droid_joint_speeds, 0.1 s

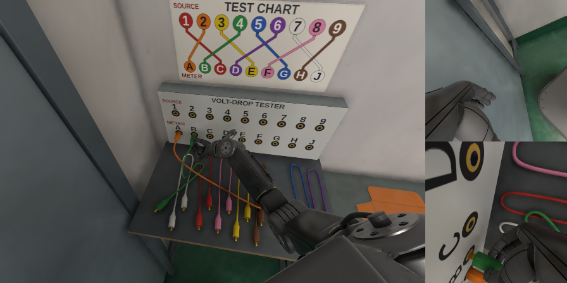R joints 21 14 -6 68 54 -42 133, 658 -208 974, 87 48 8, 6 6 -100, 14, tips 12 26 104, 19 52 104, 5 52 105, -8 36 47, -18 36 43. L joints -52 5 0 115 0 -46 0, 123 223 793, -34 6 -94, -94 4 34, 81, tips 13 10 103, 18 -89 104, 3 -90 105, -11 -90 102, -24 -88 86. Torso joints 903. Base. Head -26 47. Camera 122 -34 1574, 61 -30 -73, -43 -90 0

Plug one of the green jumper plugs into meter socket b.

[-0.04, -0.11, 0.05, 0.07, -0.41, 0.14, 0.38, 1.00, 0.019, 0.062, -0.051, -0.001, -0.040, -0.020, -0.002, -0.040, -0.020, 0.000, 0.000, 0.000, 0.000, 0.000, 0.000, 0.00, 0.00, 0.00, 0.00, 0.00, 0.00, 0.00, 0.00, 0.000, 0.000, 0.000, 0.000, 0.000, 0.000, 0.000, 0.000, 0.000, 0.000, 0.000, 0.000, 0.000, 0.000, 0.000, 0.000, 0.000, 0.000, 0.00, 0.00, 0.00]
